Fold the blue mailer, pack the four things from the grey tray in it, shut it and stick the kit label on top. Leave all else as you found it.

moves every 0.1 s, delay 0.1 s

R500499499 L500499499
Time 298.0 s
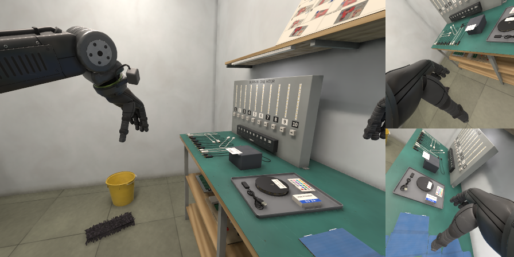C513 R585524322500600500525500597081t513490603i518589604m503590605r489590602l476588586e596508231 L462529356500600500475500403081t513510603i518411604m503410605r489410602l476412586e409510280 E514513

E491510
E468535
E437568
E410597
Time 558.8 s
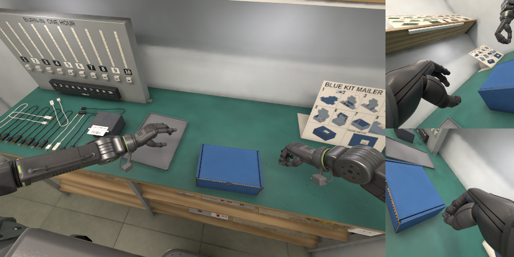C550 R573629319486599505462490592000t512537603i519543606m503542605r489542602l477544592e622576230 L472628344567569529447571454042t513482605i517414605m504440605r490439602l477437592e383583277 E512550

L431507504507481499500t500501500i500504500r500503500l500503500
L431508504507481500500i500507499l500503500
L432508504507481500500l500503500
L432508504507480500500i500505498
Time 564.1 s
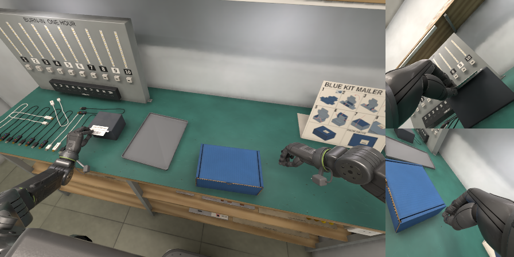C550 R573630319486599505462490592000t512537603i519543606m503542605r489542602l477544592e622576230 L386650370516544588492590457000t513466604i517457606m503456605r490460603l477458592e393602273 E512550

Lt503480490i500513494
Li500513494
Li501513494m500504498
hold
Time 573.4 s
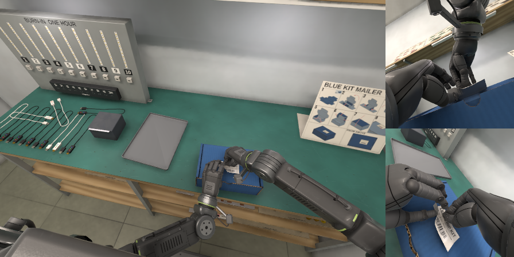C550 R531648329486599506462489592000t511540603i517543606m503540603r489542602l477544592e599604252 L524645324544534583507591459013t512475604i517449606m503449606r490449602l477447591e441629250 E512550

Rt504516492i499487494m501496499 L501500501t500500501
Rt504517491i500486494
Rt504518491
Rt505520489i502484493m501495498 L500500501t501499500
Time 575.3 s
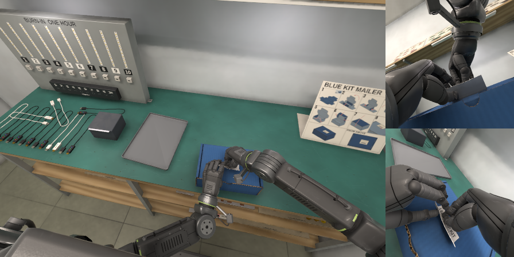C550 R531648329486599506462489592000t512536602i518542606m503540603r489542602l477544592e599604252 L525645325544534583507591459012t513473605i517449606m503449606r490449602l477447591e441629250 E512550

L498500490
L498499489e495501497
L498499489t500499500
L498499489
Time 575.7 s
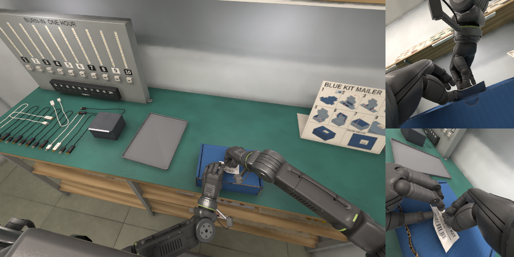C550 R531648329486599506462489592000t512536602i518542606m503540603r489542602l477544592e599604252 L524645322544534583507591459012t513473605i517449606m503449606r490449602l477447591e440629249 E512550

L498500489
Ri501500500 L498500488l500499500
L494498490t500501500m500499500r500499500
L488495492m500500499
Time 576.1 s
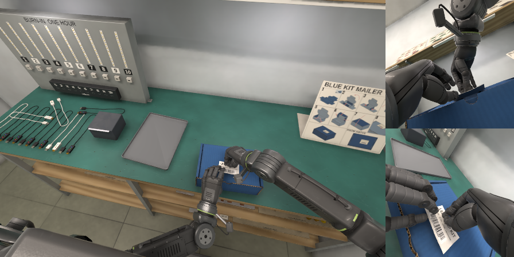C550 R531648329486599506462489592000t512536602i519542606m503540603r489542602l477544592e599604252 L524644318544534583507591459011t513472605i517449606m503449606r490449602l477447591e439629247 E512550

R500506498 L474489493499500500500t500504500i500497500m500496500r500496500l500497500
L460482493498500500500t500500499i500500499m500499500r500499500l501500500
R502500498 L450477498496500500500t500505500i500495500m500495500r500495500l500495500
R504492498 L447474505493500501500t500501500i500499500m500499500r500499500l500499500e449484488
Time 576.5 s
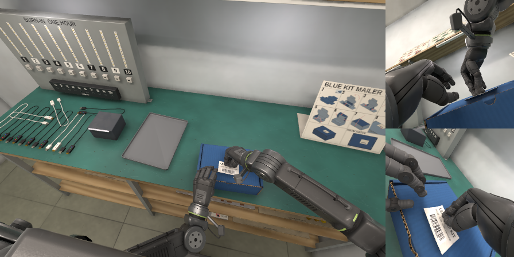C550 R531648329486599506462489592000t512536602i519542606m503540603r489542602l477544592e599604252 L515641316544536582507590457014t513474604i517448605m503447605r490446602l477445591e431628243 E512550

R511490499 L449473512490500501500t500506500i500494500m500495500r500495500l500494500
R519492500 L451473517489500501500t500501500i500498500m500498500r500499500l500499500
R519500499i499500500 L453473518488500502500t500506500i500494500m500495500r500495500l500494500
R513508499 L454473518488499502500t500502500i500497500m500497500r500497500l500499500
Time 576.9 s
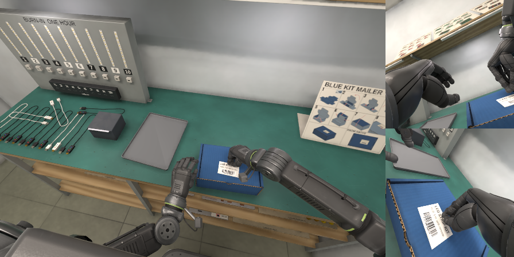C550 R535646328486599505462490592000t511536602i519542606m502543605r489542602l477544592e601602250 L498633320544546578505585447023t512478604i517443605m503443605r490442602l477441592e416623239 E512550

R506510499m500499500 L458475517488500502500t500506500i500495500m500495500r500494500l500495500e466480503
L462478515490500501500t500509500i500492500m500492500r500492500l500493500
R498499499t501501500 L473484511493500501500
R495493498m501500500 Ll500495500
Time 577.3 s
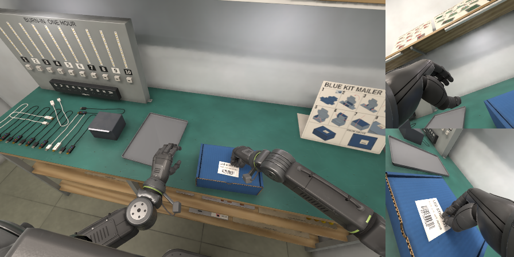C550 R537647329486599506462489592000t511536602i518543606m502542605r489542602l477544592e603602249 L485625326543557571503577436038t512486605i517435605m503435605r490435602l477434592e404616239 E512550

R487490497m501500500
R478491497
R473496497i500499500m500499500
R472501497 L499500499
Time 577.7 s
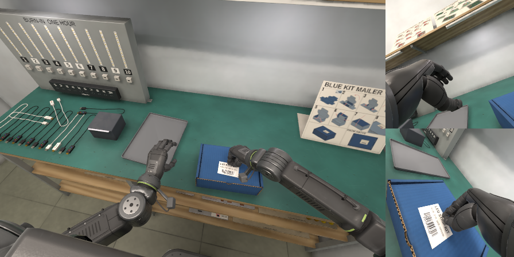C550 R532645328486599505462490592000t512536602i518543606m503542605r489542602l477544592e601602250 L482624326542558570503576435044t512489604i517433605m503432605r490432602l477430592e400614241 E512550

R478505498
R487510498t501502500i499498499
R495510499
hold
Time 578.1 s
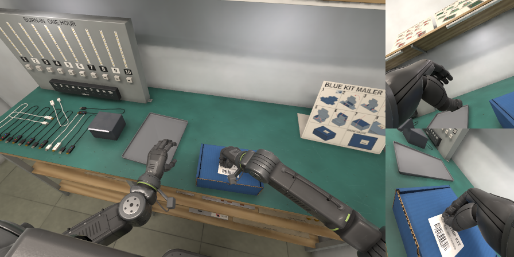C550 R526647328487599505462490592000t512536602i518543606m503542605r489542602l477544592e596606252 L482624326542558570503576435044t512489604i517433605m503432605r490432602l477430592e400614241 E512550

R501495498
R502482498
R511473497t501500500i500499500m500501500r500501500l500501500
R522471496t501498501i500501500m500501500r500502500l500502500e522481497
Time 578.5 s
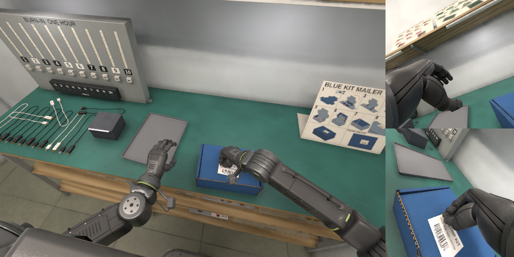C550 R526645328487599505462490592000t512537603i518543606m503542605r489542602l477544592e596606253 L482624326542558570503576435044t512489604i517433605m503432605r490432602l477430592e400614241 E512550

R533476493t501490501i500509500m500508500r500509501l500506500e528477490
R539483492t501493501i500506500m500505500r500504500l499504500e530476485
R542487492t500492501i500508500m500507500r500506500l500505500
R543490493t500497501i500504500m500503500
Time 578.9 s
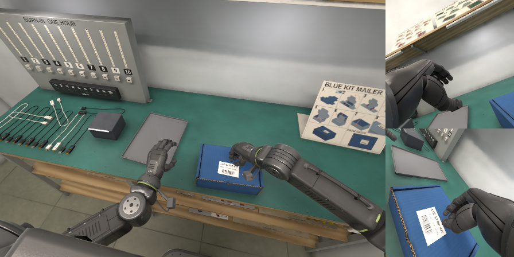C550 R536637326487599506462490592007t512530604i518549606m503548605r489548602l477549592e604599250 L482624326542558570503576435044t512489604i517433605m503432605r490432602l477430592e400614241 E512550

R543490493t500494500i500506499m500507500r500507500l500506500
R543490492t500497500i500503499m501504500r500504500l500503500
R543490492t500495500i500504499m501506500r500506500l500507500
R542491492t500498500i500502500m500503500r500503500l500504500
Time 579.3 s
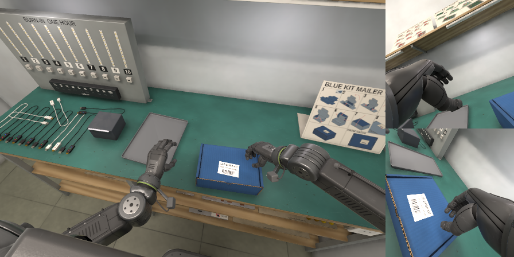C550 R551634323486599506462490592017t512524604i518555605m503554605r489554602l477554592e613591243 L482624326542558570503576435044t512489604i517433605m503432605r490432602l477430592e400614241 E512550

R542491492t500494500i500506500m500506500r500506500l500508500
R542490493t500497500i500504500m500504500r500503500l500503500
R540490493t500494500i500506500m500505500r500506500l500506500
R537492494t500491500i500508500m500508500r500509500l500508500
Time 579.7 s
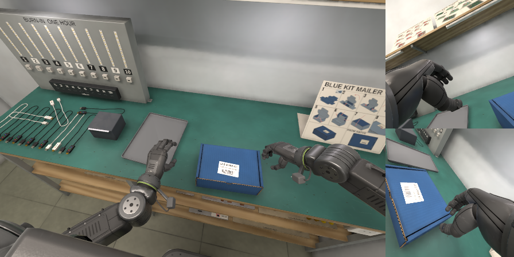C550 R564631321486599506462490592028t512520604i518560605m503560605r489560602l477561592e619583236 L482624326542558570503576435044t512489604i517433605m503432605r490432602l477430592e400614241 E512550

R526494495l500508500
R515496497
hold
R501499499
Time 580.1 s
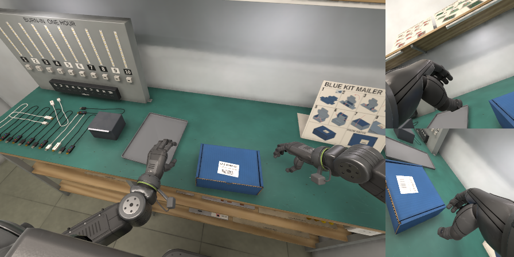C550 R573629320486599505462490592043t512512604i518567605m503567605r489568602l477569592e622577231 L482624327542558570503576435044t512489604i517433605m503432605r490432602l477430592e400614241 E512550

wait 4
L499499498
hold
hold
hold
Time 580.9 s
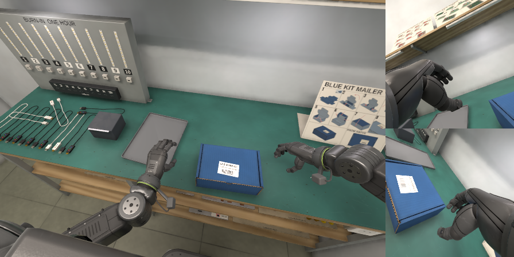C550 R573629320486599505462490592044t512511604i518567605m503568605r489568602l477569592e622577231 L482624326542558570503576435044t512489604i517433605m503432605r490432602l477430592e400614241 E512550

L499500499
hold
hold
hold
